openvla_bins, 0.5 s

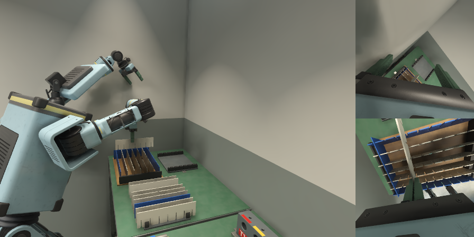R -297 143 1341, -3 98 20, 35 20 -92, 1. L -300 -268 1460, 49 70 53, 79 -11 -60, 110. Base. Camera 580, 3 -98 -20

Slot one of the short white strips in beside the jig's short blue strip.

105 139 175 128 128 128 0 128 128 128 128 128 128 255 128 128 128
